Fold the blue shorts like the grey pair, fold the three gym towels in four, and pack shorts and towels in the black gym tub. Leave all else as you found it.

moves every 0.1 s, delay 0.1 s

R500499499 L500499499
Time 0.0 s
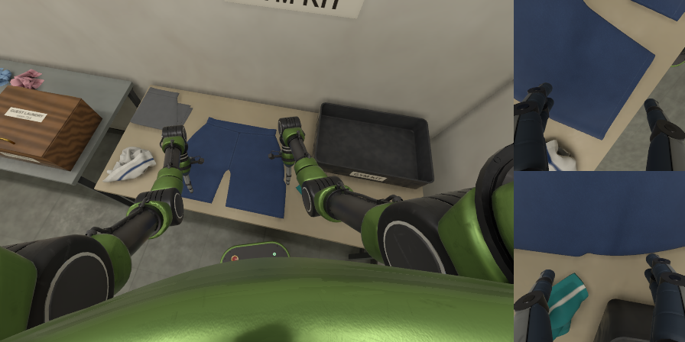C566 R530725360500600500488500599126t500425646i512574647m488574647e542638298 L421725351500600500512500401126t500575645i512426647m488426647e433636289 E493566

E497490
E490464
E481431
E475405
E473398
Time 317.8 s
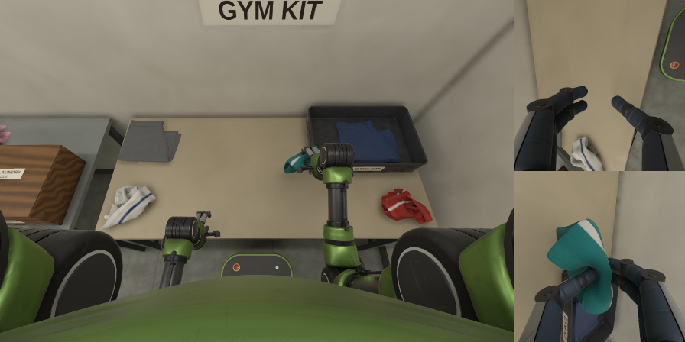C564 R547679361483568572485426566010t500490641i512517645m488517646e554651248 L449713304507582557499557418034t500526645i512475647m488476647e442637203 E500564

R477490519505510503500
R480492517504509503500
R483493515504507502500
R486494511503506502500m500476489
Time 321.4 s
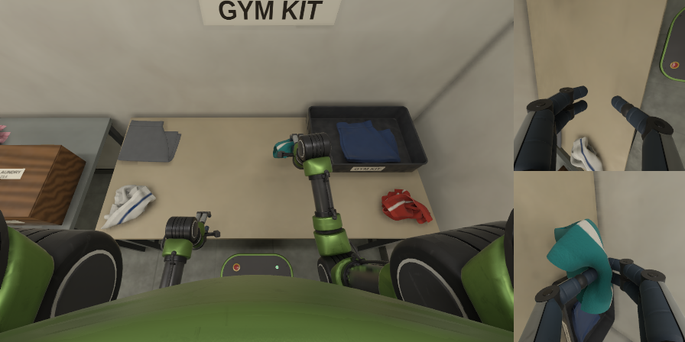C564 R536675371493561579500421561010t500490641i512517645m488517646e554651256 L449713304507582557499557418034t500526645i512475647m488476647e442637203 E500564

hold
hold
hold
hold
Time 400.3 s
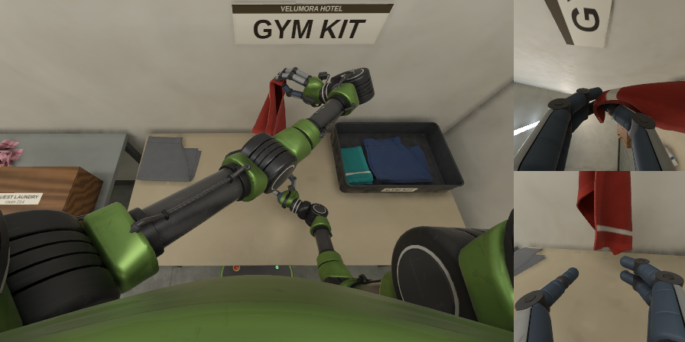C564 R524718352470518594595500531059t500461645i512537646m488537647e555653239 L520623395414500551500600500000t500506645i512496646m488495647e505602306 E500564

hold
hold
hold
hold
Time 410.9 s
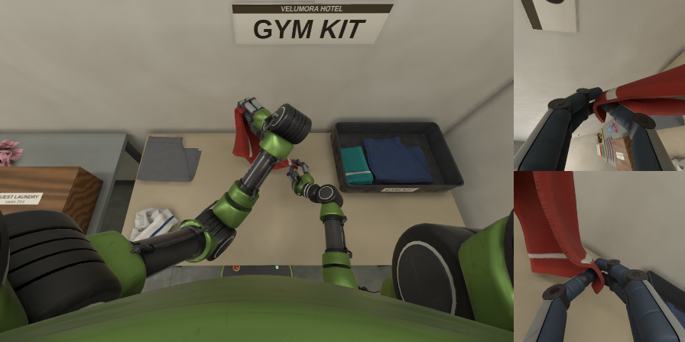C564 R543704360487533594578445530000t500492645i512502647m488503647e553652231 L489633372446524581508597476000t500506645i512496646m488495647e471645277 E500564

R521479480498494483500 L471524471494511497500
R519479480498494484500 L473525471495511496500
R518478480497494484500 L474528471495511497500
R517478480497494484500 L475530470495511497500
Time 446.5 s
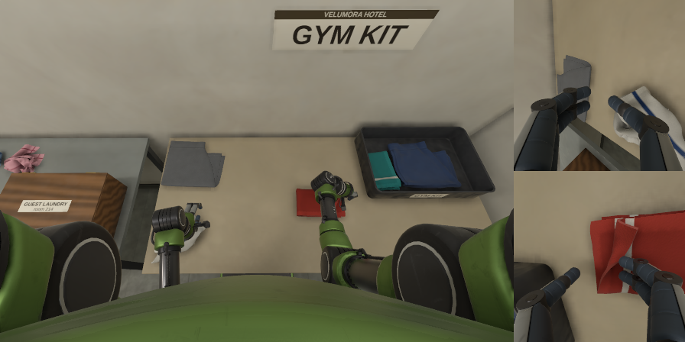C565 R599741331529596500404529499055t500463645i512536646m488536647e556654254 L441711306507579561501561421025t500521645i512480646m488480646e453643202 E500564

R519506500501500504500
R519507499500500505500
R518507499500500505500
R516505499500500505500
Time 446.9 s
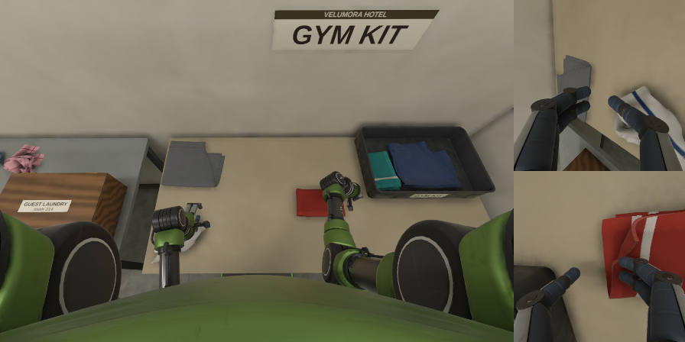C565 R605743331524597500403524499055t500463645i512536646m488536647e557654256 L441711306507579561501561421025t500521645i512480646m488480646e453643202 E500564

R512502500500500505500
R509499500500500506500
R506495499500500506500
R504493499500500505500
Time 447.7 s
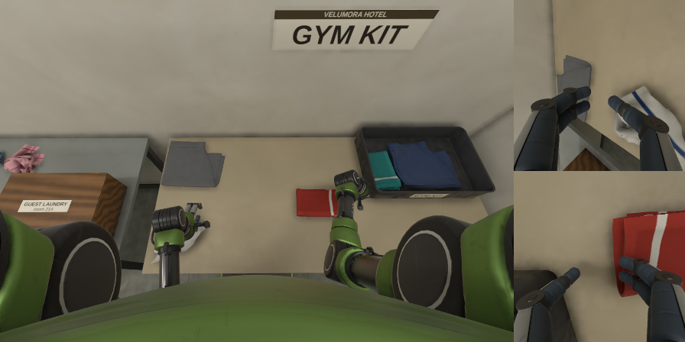C565 R610742331512599500401512499055t500463645i512536646m488536647e559653257 L441711306507579561501561421025t500521645i512480646m488480646e453643202 E500564

R501491499
R500493499500500502500
R500496499
hold
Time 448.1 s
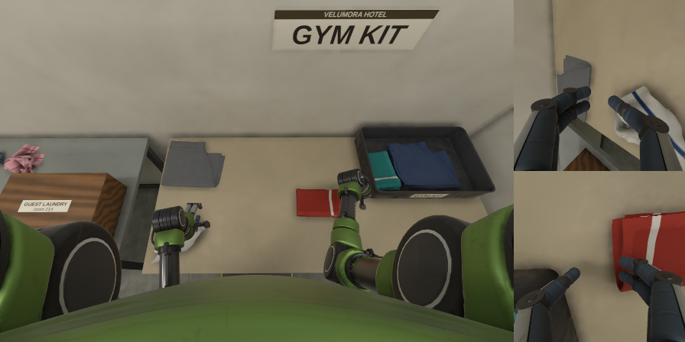C565 R610739331509600500400509499055t500463645i512536646m488536647e559654255 L441711306507579561501561421025t500521645i512480646m488480646e453643202 E500564

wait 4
R499499499
hold
hold
hold
R496499499t500499500m500501500
R491500499501500501500
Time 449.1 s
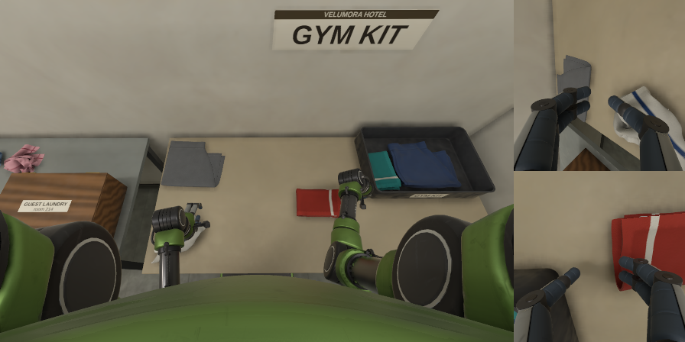C565 R610739331508600500400508499055t500463645i512536646m488536647e559654255 L441711306507579561501561421025t500521645i512480646m488480646e453643202 E500564

R485500499501500502500
R480500498
R477500498500500503500
R476501498500500503500
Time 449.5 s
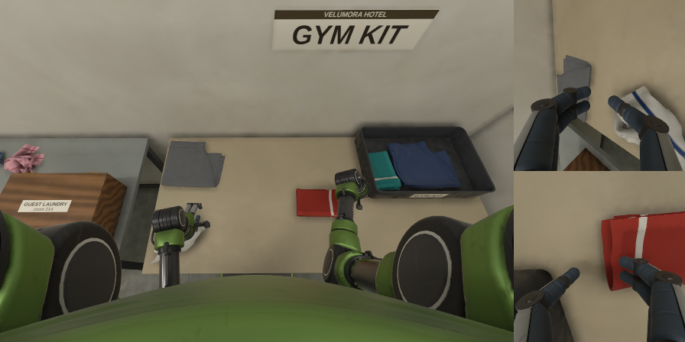C565 R605739331507600501400507499056t500463645i512536646m488536646e558654254 L441711306507579561501561421025t500521645i512480646m488480646e453643202 E500564

R477502499500500503500
R478503499500500503500
R478505499500500503500
R479507499500500503500
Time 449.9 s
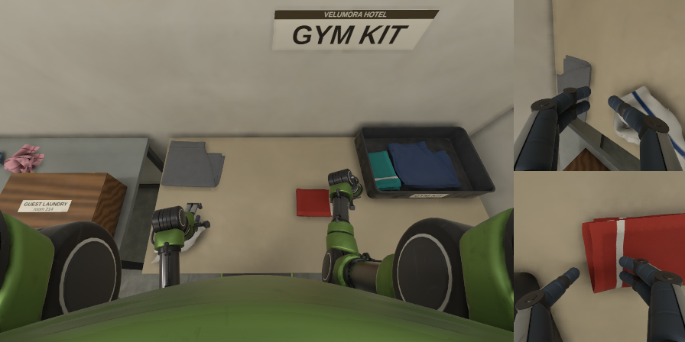C565 R597740330503600500400503499056t500463645i512536646m488536646e557654252 L441711306507579561501561421025t500521645i512480646m488480646e453643202 E500564

R479511499500500503500
R482515499
R488518499
R494518499500500501500
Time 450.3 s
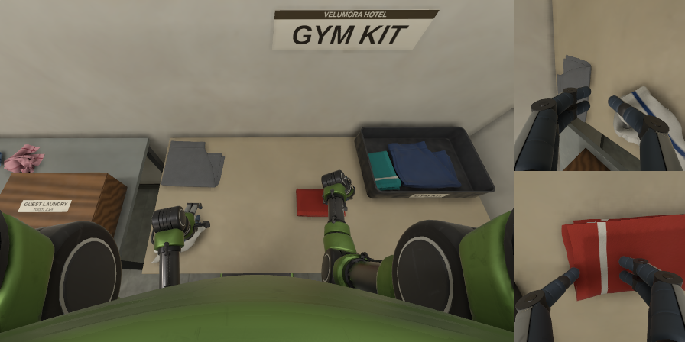C565 R590744330501600500400501499056t500463645i512536646m488536646e557654252 L441711306507579561501561421025t500521645i512480646m488480646e453643202 E500564

R498516499
R499512500
R500507500
Ri500501500
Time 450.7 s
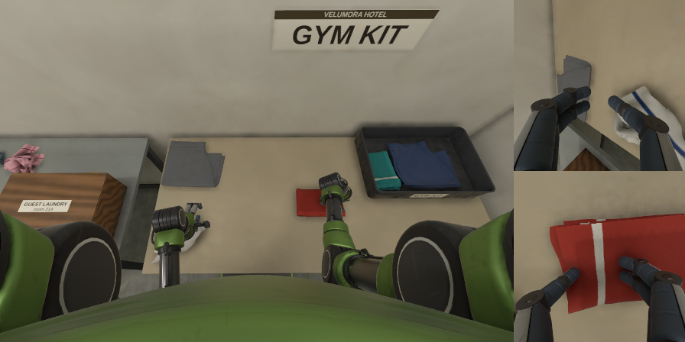C565 R589749330500600500400500499056t500463645i512536646m488536646e557654254 L441711306507579561501561421025t500521645i512480646m488480646e453643202 E500564

R500502499
hold
hold
Rt500505500i500495500m500495500
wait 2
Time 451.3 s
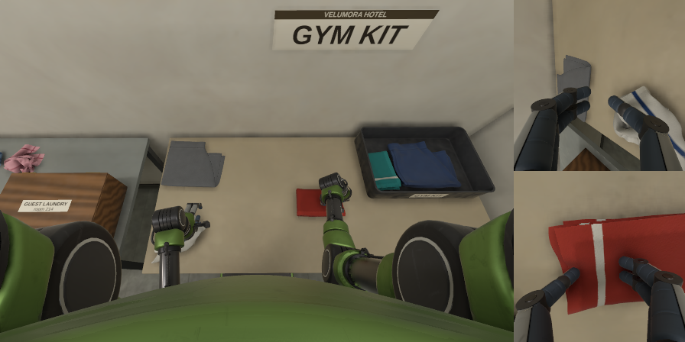C565 R589750330500600500400500499055t500464645i512535646m488536646e557654255 L441711306507579561501561421025t500521645i512480646m488480646e454643202 E500564

R500502499t500505500i500495500m500495500
hold
Rt500505500i500495500m500495500
Rt500505500m500495500
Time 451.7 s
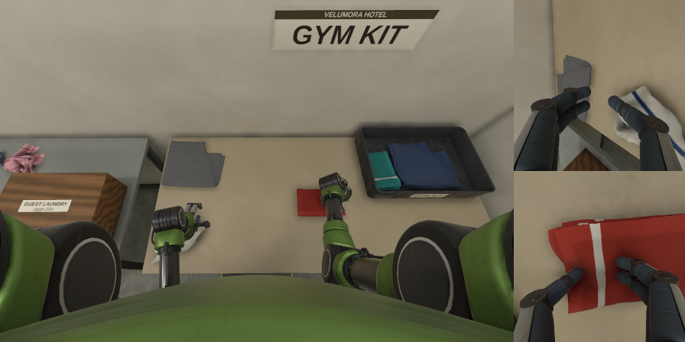C565 R589750331500600501400500499046t500468645i512531646m488532646e557654255 L441711306507579561501561421025t500521645i512480646m488480646e454643202 E500564

Ri500496500
Rt500505500i500496500m500495500
Rt500505500i500496500
R500503498i500496500m500495500
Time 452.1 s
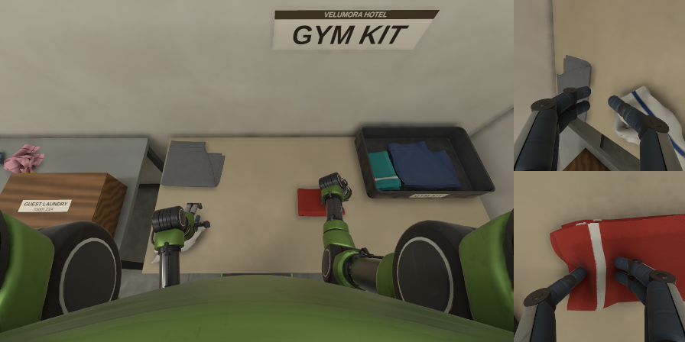C565 R589750331500600501400500499038t500473645i512528646m488528646e557654255 L441711306507579561501561421025t500521645i512480646m488480646e454643202 E500564

Rt500505500i500496500m500495500
R500502498t500505500i500496500
Ri500496500m500495500
Rt500505500i500496500m500495500
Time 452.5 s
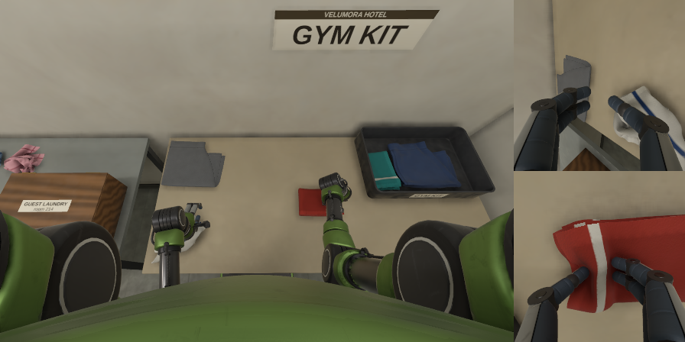C565 R589750331500600501400500499031t500477645i512525646m488525647e557654255 L441711306507579561501561421025t500521645i512480646m488480646e454643202 E500564

Rt500505500i500496500m500495500
Rt500505500i500495500m500495500
Rt500506500i500501500m500494500
Rt500501500i500501500
Rt500500499m500493499
Rt500513495i500490498m500489497
Rt500525488i500481494m500480492
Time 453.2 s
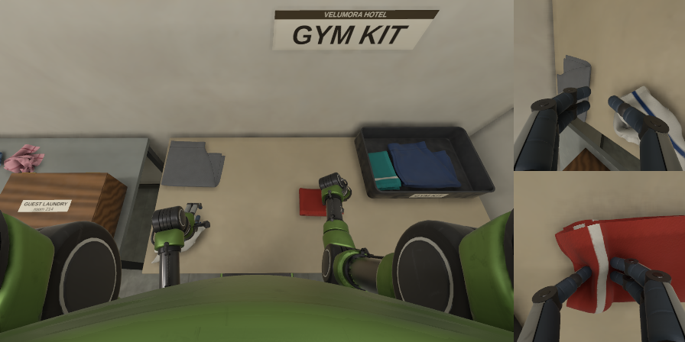C565 R589749331500600501400500499026t500480646i512524646m488522647e557654255 L441711306507579561501561421025t500521645i512480646m488480646e454643202 E500564

Rt500533482i500474490m500474488
Rt500528484
R500502499m500477490
hold
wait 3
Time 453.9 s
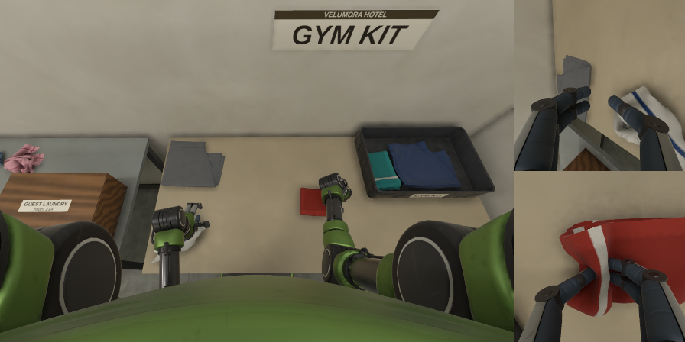C565 R589750331499600501400499499013t500488643i512518645m488518645e557654255 L441711306507579561501561421025t500521645i512480646m488480646e454643202 E500564

hold
R499497499500501501500
R498491499500501503500
R497484499500501505500
R495478499500502506500
R494472499500503508500
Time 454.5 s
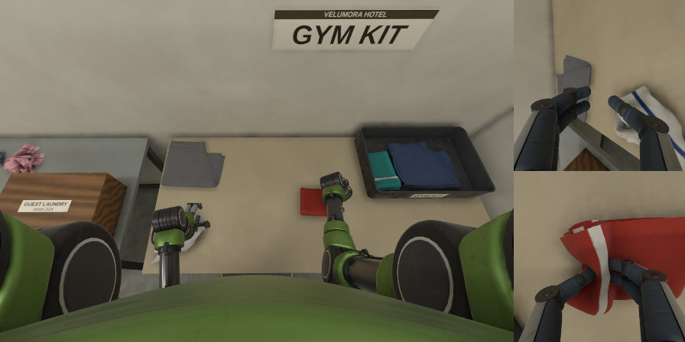C565 R588747330496600501400496500013t500488643i512518645m488518645e557654254 L441711306507579561501561421025t500521645i512480646m488480646e453643202 E500564

R492467499500504510500
R491464499501507511500t500525486
R490463500502511511500
R489462500502515511500
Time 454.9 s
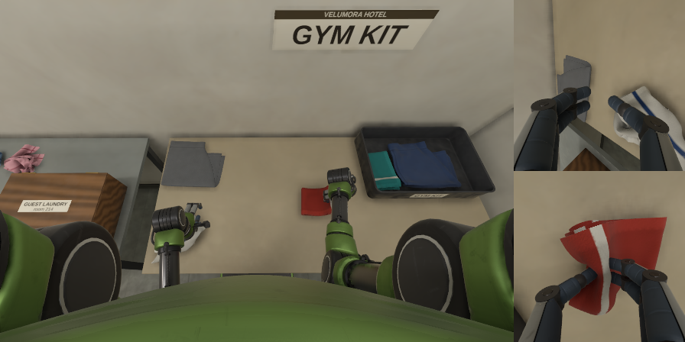C565 R586737330486599501401486505012t500489642i512519645m488519646e556654250 L441711306507579561501561421025t500521645i512480646m488480646e453643202 E500564

R488463500502517512500
R488464501502518512500
R488466502503518512500
R488468502503517512500
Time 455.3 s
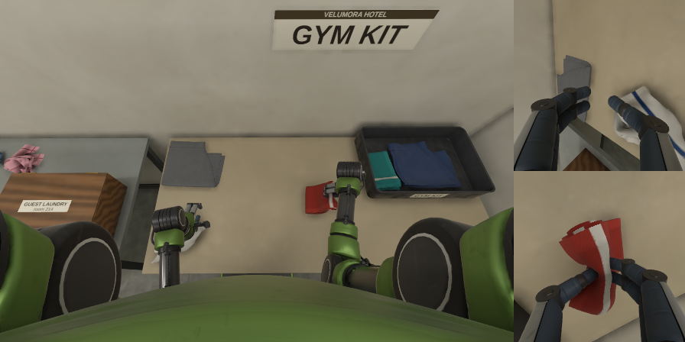C565 R581724331474596508406473522012t500490642i512519646m488519646e556654248 L441711306507579561501561421025t500521645i512480646m488480646e453643202 E500564

R487469502503517512500
R487471503504518510500
R486472504505519508500m500475489
R485473505506519507500
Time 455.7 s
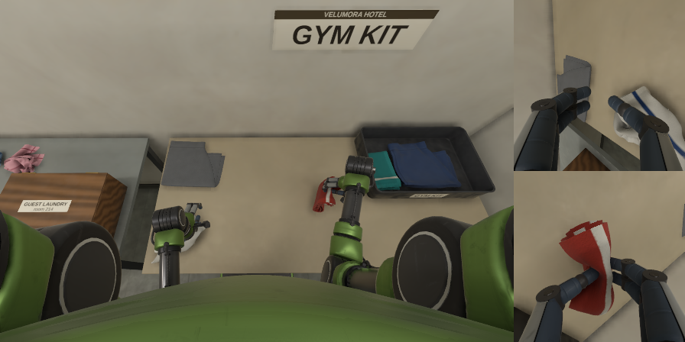C565 R577714332464591518417460538011t500491641i512519646m488520647e556654247 L441711306507579561501561421025t500521645i512480646m488480646e453643202 E500564

R485474507506519507500
R485475509506519507500t500522488
R485476511506520507500
R484477512506520507500
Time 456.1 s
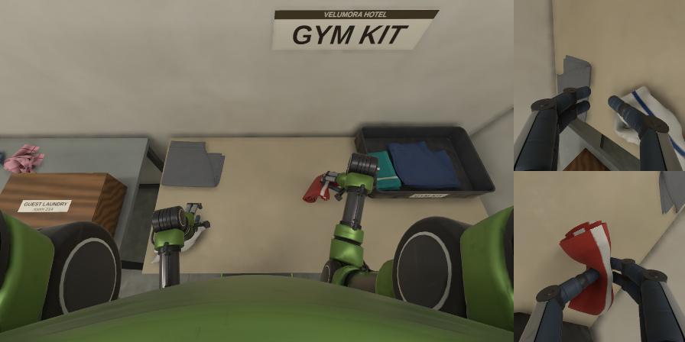C565 R573706334463587531429452551011t500491641i512519646m488520647e555654244 L441711306507579561501561421025t500521645i512480646m488480646e453643202 E500564

R484477513506519507500
R484477514507519507500
R483478515507519507500
R483478516507520507500
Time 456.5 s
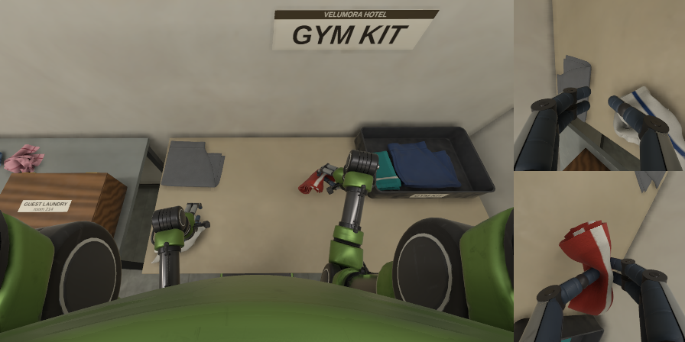C565 R567698339465582545446443562010t500492641i512519646m488520647e554654242 L441711306507579561501561421025t500521645i512480646m488480646e453643202 E500564

R482479518507519507500
R482479520507519506500i500477490
R481480522507519505500
R481480524508519505500
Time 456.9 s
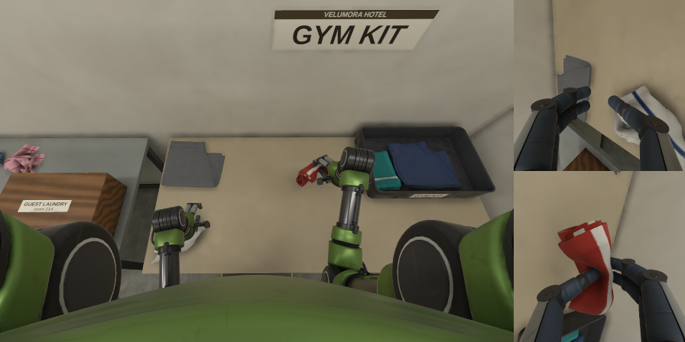C565 R561689346472575560467433567010t500493641i512519646m488520647e555654242 L441711306507579561501561421025t500521645i512480646m488480646e453643202 E500564

R481481526508518505500
R482483526508517505500
R484486525507515504500
R486488522505513503500
